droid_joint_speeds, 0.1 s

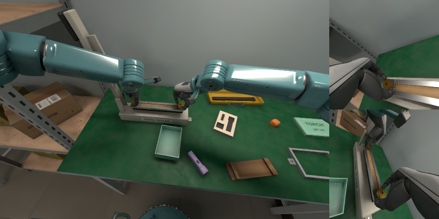R joints 95 31 -95 98 64 -53 37, 548 -49 109, 0 -1 -100, 78 63 -1, 19, tips 15 23 124, 16 71 125, 6 43 73. L joints 114 24 -120 99 65 -80 118, 562 167 111, 0 0 -100, -78 -62 0, 18, tips 16 -24 124, 16 -70 125, 6 -43 69. Torso joints 280. Base. Camera 157 3 513, 66 3 -75, 5 -100 0

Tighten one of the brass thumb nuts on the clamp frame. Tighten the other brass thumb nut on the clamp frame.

[-0.12, -0.04, 0.23, -0.62, 1.65, 0.07, -2.77, 0.80, 0.000, 0.000, 0.000, 0.000, 0.000, 0.000, 0.000, 0.000, 0.000, -0.15, -0.41, 0.13, -0.70, 0.61, -0.66, 0.88, 0.81, 0.000, 0.000, 0.000, 0.000, 0.000, 0.000, 0.000, 0.000, 0.000, -0.002, 0.000, 0.000, 0.00]
